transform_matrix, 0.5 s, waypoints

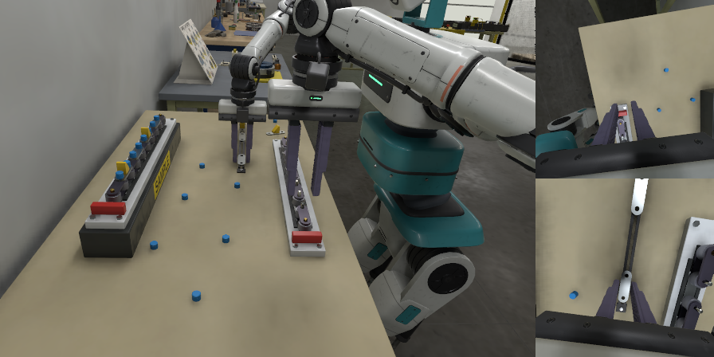R 456 -136 17, 0 0 -100, -100 0 0, 26. L 354 340 187, 0 0 -100, 100 0 0, 29. Base. Camera 454 874 479, -7 -88 -46, -100 5 5
right matrix: -0.001 -1.000 0.002 0.456 -1.000 0.001 -0.002 -0.136 0.002 -0.002 -1.000 0.017; gripper: 0.026
left matrix: 0.004 1.000 0.000 0.354 1.000 -0.004 0.004 0.340 0.004 0.000 -1.000 0.187; gripper: 0.029
base: 0.000 0.000 0.000

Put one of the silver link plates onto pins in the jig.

right matrix: -0.002 -1.000 0.003 0.450 -1.000 0.002 -0.001 -0.129 0.001 -0.003 -1.000 0.034; gripper: 0.010
left matrix: 0.004 1.000 -0.001 0.354 1.000 -0.004 0.004 0.340 0.004 -0.001 -1.000 0.187
